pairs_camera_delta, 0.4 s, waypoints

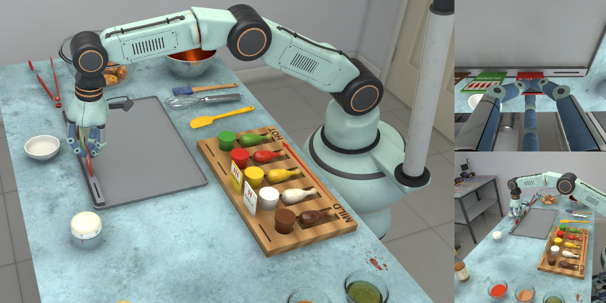R -326 -3 1278, -14 81 57, -11 56 -82, 4, tips 0 -9 147, 7 4 147, -11 7 147. Base. Camera 871, 7 -79 -61

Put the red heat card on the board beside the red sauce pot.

position x=+1 y=-5 z=-4 grip=-1 thumb thumb_x=+0 thumb_y=+18 thumb_z=-8 index index_x=-16 index_y=-9 index_z=-12 middle middle_x=+20 middle_y=-12 middle_z=-12 | base forward=+0 left=+0 turn_left=+0.0
